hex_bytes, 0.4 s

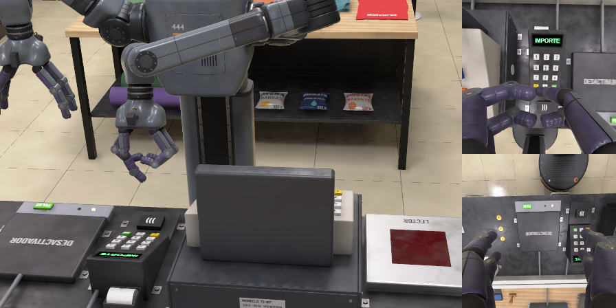R -502 684 1576, 0 100 0, 99 0 -16, 151, tips 22 -87 176, 22 87 176, -22 87 176, -22 -87 176. L -246 819 1465, -4 95 -32, -99 1 16, 0, tips 0 0 176, 22 -13 130, -22 -13 130, -22 13 130. Camera 1009, -2 47 88, 100 5 0

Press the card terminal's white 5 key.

80080180080080080000080080080080080080080080080080080080086D906B007FB8107F5FFF800800800800800800800800800800800800
